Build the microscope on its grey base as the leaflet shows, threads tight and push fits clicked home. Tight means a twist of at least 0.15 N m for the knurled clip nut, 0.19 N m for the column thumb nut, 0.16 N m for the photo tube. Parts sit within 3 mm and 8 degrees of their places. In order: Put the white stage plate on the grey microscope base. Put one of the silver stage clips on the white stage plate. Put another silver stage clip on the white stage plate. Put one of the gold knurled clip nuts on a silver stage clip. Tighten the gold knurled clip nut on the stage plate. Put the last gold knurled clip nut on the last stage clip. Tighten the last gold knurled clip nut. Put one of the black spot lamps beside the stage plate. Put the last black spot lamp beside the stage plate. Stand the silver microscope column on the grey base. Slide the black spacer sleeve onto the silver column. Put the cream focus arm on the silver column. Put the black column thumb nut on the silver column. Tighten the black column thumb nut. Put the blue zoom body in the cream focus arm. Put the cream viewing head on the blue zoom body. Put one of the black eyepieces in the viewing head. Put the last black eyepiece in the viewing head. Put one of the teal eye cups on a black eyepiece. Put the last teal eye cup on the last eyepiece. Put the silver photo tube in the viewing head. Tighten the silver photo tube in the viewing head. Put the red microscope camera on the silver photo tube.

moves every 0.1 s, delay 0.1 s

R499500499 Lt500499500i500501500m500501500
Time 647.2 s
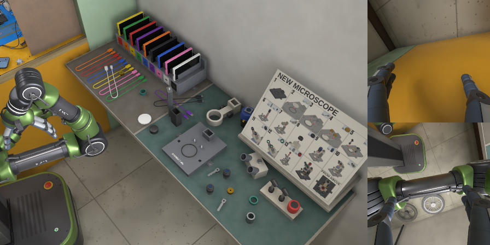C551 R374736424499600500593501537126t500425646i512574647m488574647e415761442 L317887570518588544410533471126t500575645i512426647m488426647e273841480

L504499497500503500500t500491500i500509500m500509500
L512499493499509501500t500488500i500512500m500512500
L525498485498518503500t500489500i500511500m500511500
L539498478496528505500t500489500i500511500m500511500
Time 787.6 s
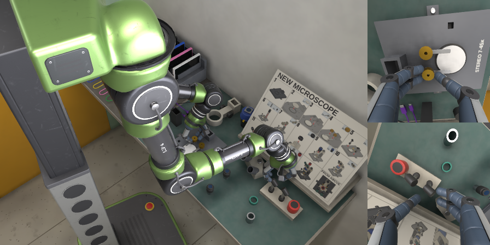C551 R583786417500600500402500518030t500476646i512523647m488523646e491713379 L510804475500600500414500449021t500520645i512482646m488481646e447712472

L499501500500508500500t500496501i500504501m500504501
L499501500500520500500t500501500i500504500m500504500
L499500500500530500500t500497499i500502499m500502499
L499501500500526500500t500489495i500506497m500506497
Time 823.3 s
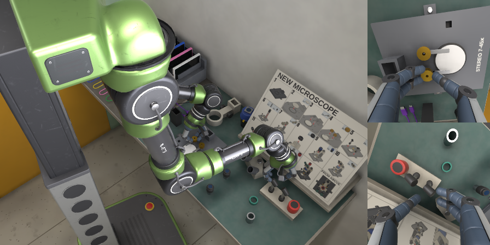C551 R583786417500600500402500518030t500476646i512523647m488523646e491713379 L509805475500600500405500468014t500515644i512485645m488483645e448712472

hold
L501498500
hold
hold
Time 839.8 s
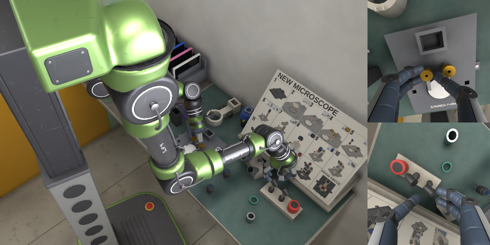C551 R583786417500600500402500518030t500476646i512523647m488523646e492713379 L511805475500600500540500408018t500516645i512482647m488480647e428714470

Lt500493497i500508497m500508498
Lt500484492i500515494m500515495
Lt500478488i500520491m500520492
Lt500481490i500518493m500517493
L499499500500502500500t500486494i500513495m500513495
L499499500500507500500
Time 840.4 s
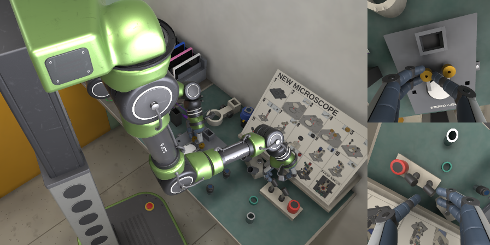C551 R583786417500600500402500518030t500476646i512523647m488523646e492713379 L511805475500600500540500408013t500513644i512484646m488482646e428714470

L499499500500513500500
L499499500500520500500m500513496
L499499500500524500500
L499499500500526500500
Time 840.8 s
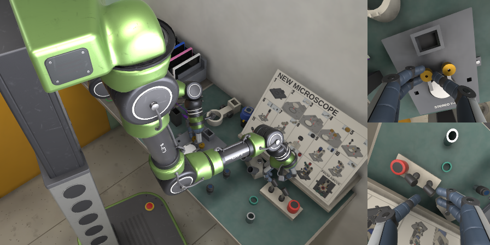C551 R583786417500600500402500518030t500476646i512523647m488523646e492713379 L511805475500600500528500404013t500514644i512484646m488482646e430714470

L499499500500524500500t500485493i500514495m500514495
L500499500500516500500t500482491i500516494m500516494
Lt500480490i500518493m500518493
Lt500479489m500519492
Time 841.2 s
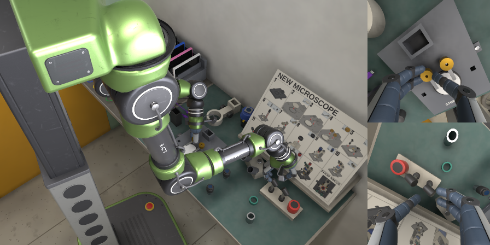C551 R583786417500600500402500518030t500476646i512523647m488523646e492713379 L510805475500600500501500400013t500514644i512485646m488483646e434714471

hold
Lm500518493
hold
L500499500500506499500
L500499500500514499500
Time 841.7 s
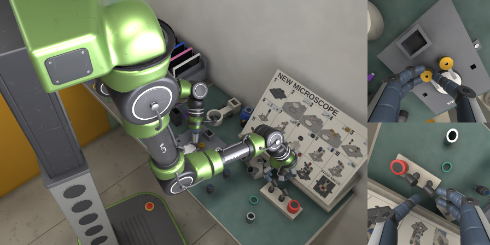C551 R583786417500600500402500518030t500476646i512523647m488523646e492713379 L510805475499600500498500400013t500514644i512485646m488483646e435714471

L499499500500525500500
L499499500500532500500
L500499500500527500500
hold
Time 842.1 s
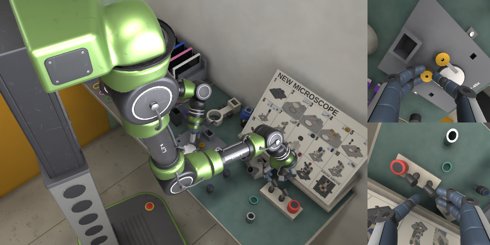C551 R583786417500600500402500518030t500476646i512523647m488523646e492713379 L510805474500600501470501404013t500513644i512485646m488483646e438714472

hold
L500498500500502500500
hold
hold
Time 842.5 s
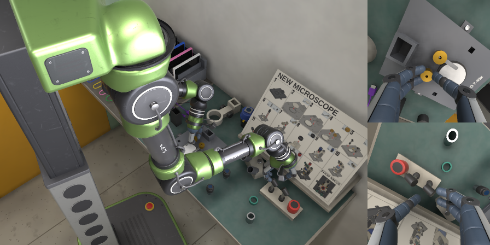C551 R583786417500600500402500518030t500476646i512523647m488523646e492713379 L510805474500600500462500407013t500514644i512485646m488483646e440713473

L501496500500497500500t500487494i500511496m500511496
L501494500500493500500t500498499i500502499m500502499
L501495500500481499500t500501500i500499500m500499500
L501496500500472499500t500502500i500497500m500498500
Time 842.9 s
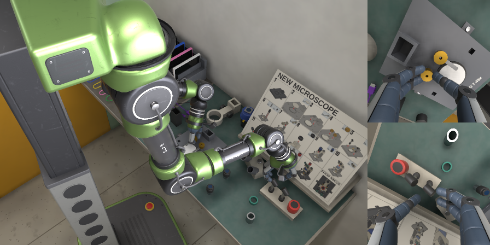C551 R583786417500600500402500518030t500476646i512523647m488523646e491713379 L510805475500600500470500405016t500516644i512484646m488481646e439714472

L500498500500476500500t500502500i500496500m500497500
L499499500500486500500i500497500
Lm500499500
Lm500501500
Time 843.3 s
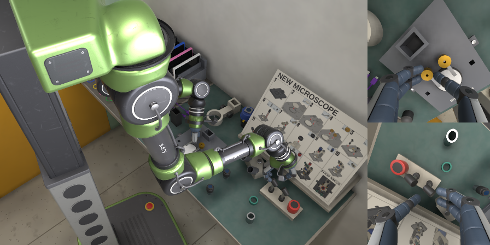C551 R583786416500600500402500518030t500476646i512523647m488523646e491713379 L511804475500600500491500400021t500518645i512481646m488479646e436714472

hold
L499500499
L499500499500502500500t500497501i500504500m500504500
L499501499500504500500
L499501500500513500500i500504500m500499500
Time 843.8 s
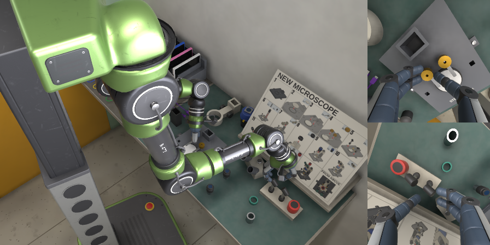C551 R583786417500600500402500518030t500476646i512523647m488523646e492713379 L511804475500600500491500400020t500517645i512481646m488480646e436714472

L499501500500525500500t500498499i500501499m500502499
L499501500500538500500t500491496i500505498m500508498
L499500501500547500500t500485493i500510496m500513496
L499499501500552500500t500485493i500510496m500513496
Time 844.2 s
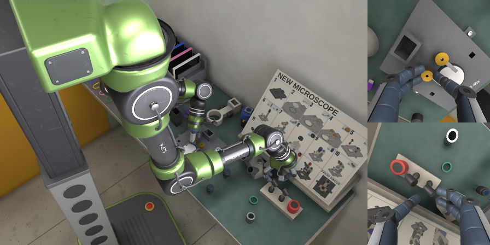C551 R583786417500600500402500518030t500476646i512523647m488523646e492713379 L510805475500600501466501406016t500516645i512484646m488482646e440713472

L499499501500554500500t500484493i500510497
L499499501500554500500
L500499501500555501500
L500499501500545501500
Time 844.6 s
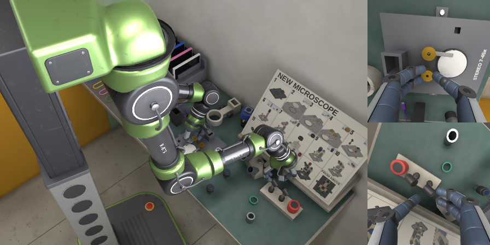C551 R583786417500600500402500518030t500476646i512523647m488523646e492713379 L510805475501600500414501449013t500515645i512486646m488483646e448712472

L501499501500528501500
L501499501500513500500
L501499500
hold
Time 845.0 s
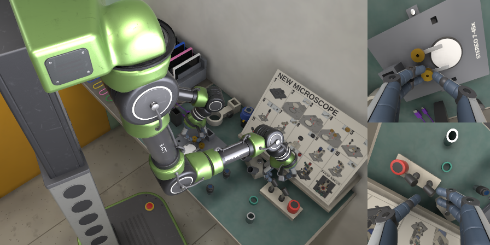C551 R583786417500600500402500518030t500476646i512523647m488523646e492713379 L510805475500600500402500479014t500515645i512485646m488483646e449712472

hold
L501498500500498500500t500492497i500505498m500506498
L501497500500493500500t500501500i500501500m500501500
L501497500500481499500t500501500i500499500m500499500
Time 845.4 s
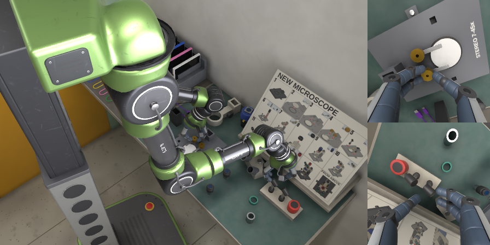C551 R583786417500600500402500518030t500476646i512523647m488523646e492713379 L510805475500600500402500479015t500516645i512485646m488483646e449712472

L501498499500472499500t500502500i500497500m500497500
L500499500500476500500t500502500i500496500m500496500
L499500500t500501499m500497500
Lm500500499
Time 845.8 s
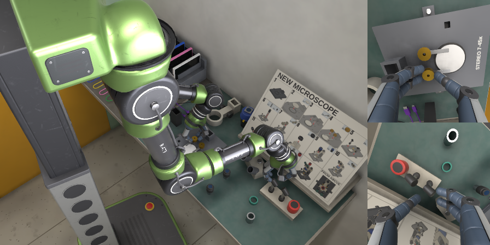C551 R583786417500600500402500518030t500476646i512523647m488523646e491713379 L510804475500600500411500454021t500519645i512482646m488480646e448712472

Lm500501500
Lm500501500
hold
L499500500500501499500t500498501i500504500m500504500
L499500500500504499500
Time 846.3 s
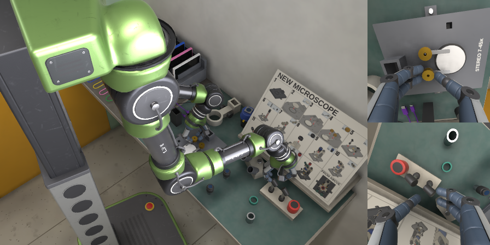C551 R583786417500600500402500518030t500476646i512523647m488523646e491713379 L510804475500600500412500452022t500519644i512481646m488480646e448712472

L499501500500512500500t500497501m500504501
L499501500500523500500t500501500i500500501m500501500
L499500500500525500500t500496498i500502499m500503499
L499500500500518500500t500491496i500506497m500506497
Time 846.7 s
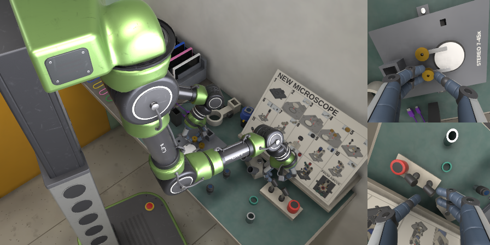C551 R583786417500600500402500518030t500476646i512523647m488523646e491713379 L510805475500600500405500468018t500519646i512484647m488483647e449712472

Lt500486494i500509496m500509496
Lt500489496i500507498m500508497
Lt500488495i500508497m500509497
Lt500486495i500509497m500510497
L500498499t500489496i500508497m500508497
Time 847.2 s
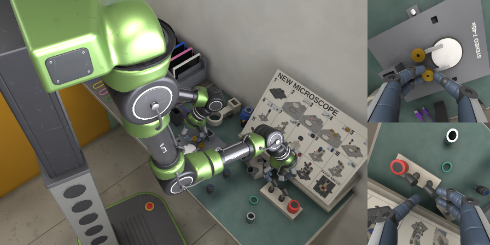C551 R583786417500600500402500518030t500476646i512523647m488523646e491713379 L510805475500600500402500478015t500517644i512486646m488484646e449712472

L500497499500497500500t500496499i500503499m500503499
L500496499500493500500t500501500i500499500m500499500
L500497499500482500500t500502500i500498500m500498500
L500498499501473500500t500502500i500497500m500498500
L499500499500476500500
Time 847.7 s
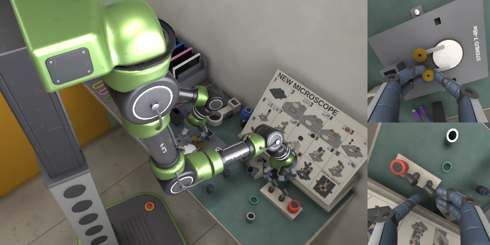C551 R583786417500600500402500518030t500476646i512523647m488523646e491713379 L510804475500600500406500466019t500519645i512485646m488482646e449712472

L499500500500486500500
L499500500
Li500498500m500499500
hold
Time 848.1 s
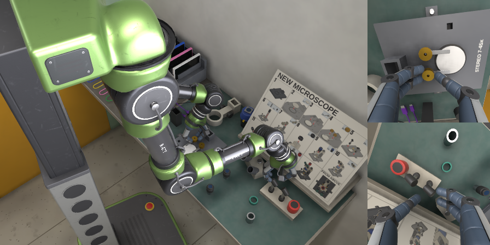C551 R583786417500600500402500518030t500476646i512523647m488523646e491713379 L510804475500600500413500451021t500520645i512483646m488481646e448712472

hold
L499500500500503500500t500497501i500503501m500504501
L499501500500507500500
L499501500500520500500t500496500m500505500
L499501500500530499500t500498499i500501499m500502499
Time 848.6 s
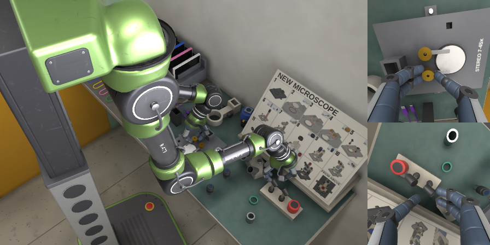C551 R583786417500600500402500518030t500476646i512523647m488523646e491713379 L510804475500600500412500453019t500518646i512483647m488482647e448712472

L499500500500526500500t500492497i500504498m500506498
Lt500487494i500508496m500510496
Lt500484493i500510496m500512495
hold
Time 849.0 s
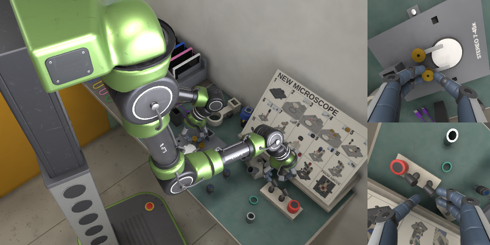C551 R583786417500600500402500518030t500476646i512523647m488523646e491713379 L510805475500600500402500479015t500517645i512485645m488484647e450712472

Lt500485494i500510497m500513495
hold
L500498500500499499500t500492497i500505498m500507498
L500497500500497499500t500499500i500500499m500500501
L500497499500488500500t500501500i500498500m500498500
L500498499500476500500t500502500i500497500m500497500
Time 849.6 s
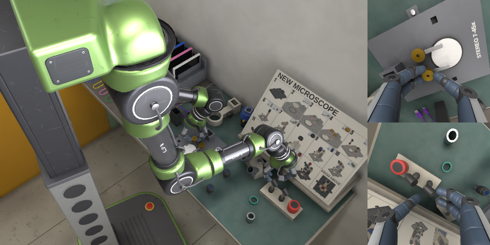C551 R583786417500600500402500518030t500476646i512523647m488523646e491713379 L510805475500600500402500478016t500517645i512486645m488484647e449712472

L500499499500473500500t500502499i500497500m500498499
L499500500500481500500
hold
hold
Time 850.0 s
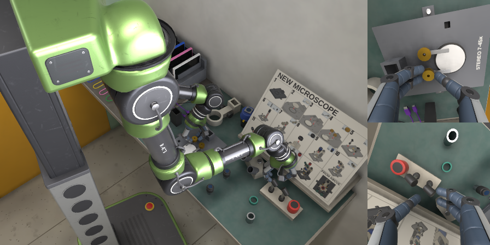C551 R583786417500600500402500518030t500476646i512523647m488523646e491713379 L510804475500600500411500454021t500520644i512483645m488481646e448712472

Li500499500m500498500
Lt500501501i500498501
Lt500499501i500501501m500504500
L499500500500503500500t500497501i500502501m500504500
L499501500500507500500i500504501m500504501
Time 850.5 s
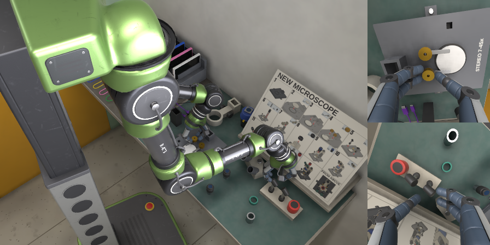C551 R583786417500600500402500518030t500476646i512523647m488523646e491713379 L510804475500600500412500453020t500520645i512482646m488482646e448712472

L499501500500517500500t500496500i500504500m500504500
L499500500500525500500t500497499i500501499m500502499
L499500500500522500500t500493497i500504498m500505498
L499500500500513500500t500489495i500507497m500508497
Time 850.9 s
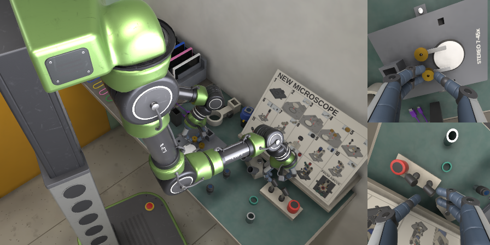C551 R583786417500600500402500518030t500476646i512523647m488523646e491713379 L510805475500600500404500471017t500518645i512485646m488484647e449712472

L500499499t500488495i500508497m500509497
Lt500487495i500509497m500510496
Lt500486494i500510496m500512495
hold
L500498499500499500500t500493497i500505498m500506498
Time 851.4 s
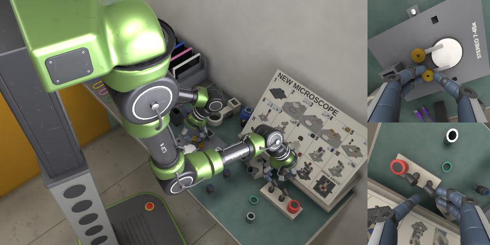C551 R583786417500600500402500518030t500476646i512523647m488523646e491713379 L510805475500600500402500478014t500517644i512486645m488485646e450712472

L500496499500496500500t500500501i500499500m500500501
L500496499500488499500t500501500i500498500m500498500
L500498499500476499500t500502500i500497500m500497500
L499499499500473500500t500502499i500497500
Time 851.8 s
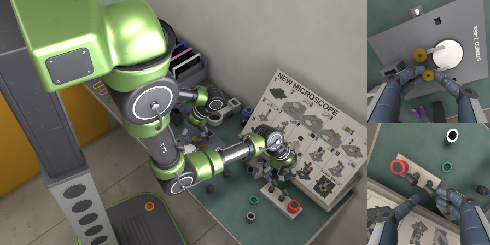C551 R583786417500600500402500518030t500476646i512523647m488523646e491713379 L510804475500600500406501466019t500519645i512484645m488482647e449712472

L499500500500481500500
L499500500500491500500
Li500498501m500499500
Lt500501501i500497501m500498500
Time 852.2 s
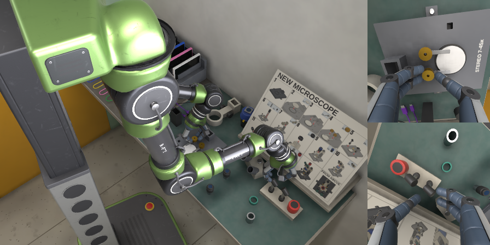C551 R583786417500600500402500518030t500476646i512523647m488523646e491713379 L510804475500600500413500451022t500520644i512482646m488481646e448712472

hold
Lt500498501i500503500m500504500
L499500500500503500500t500496500i500504500
L499501500500507500500t500495500i500504500m500505500
L499501500500520500500t500499500i500500499m500501500
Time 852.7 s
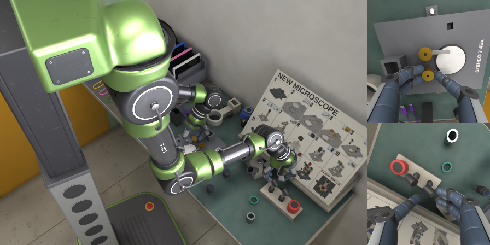C551 R583786417500600500402500518030t500476646i512523647m488523646e491713379 L510804475500600500412500452019t500519645i512483646m488482647e448712472

L499500500500530500500t500495498i500503499m500504498
L499500500500526500500t500491496i500505498m500506497
Lt500491496i500506498m500507497
Lt500490496i500506498m500508497
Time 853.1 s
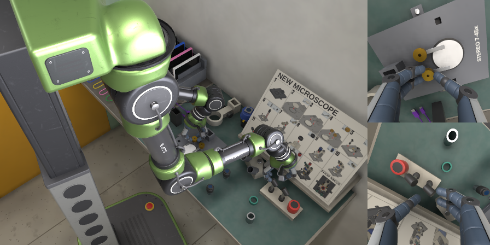C551 R583786417500600500402500518030t500476646i512523647m488523646e491713379 L510805475500600500403500476016t500517645i512485645m488484646e449712472

Lt500489496i500507498m500509497
L500499500500501500500t500487495m500511497
Lt500486494i500509497m500512496
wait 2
L500498500500497500500t500493497i500504498m500506498
